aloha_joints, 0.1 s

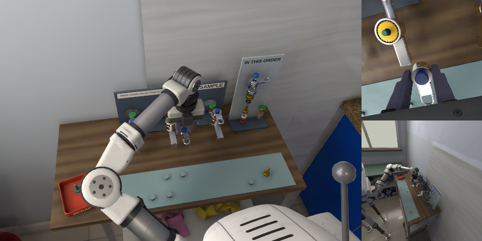R joints -46 114 74 100 63 100 130, 694 -82 131, 0 -1 -100, -17 -99 0, 30. Torso joints 622. Base. Camera 115 164 924, 60 -24 -76, -34 -94 3
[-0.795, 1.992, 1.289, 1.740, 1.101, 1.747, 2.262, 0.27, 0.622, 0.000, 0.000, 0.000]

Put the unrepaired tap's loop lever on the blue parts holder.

[-0.843, 1.971, 1.267, 1.921, 1.082, 1.691, 2.140, 0.00, 0.622, 0.000, 0.000, 0.000]
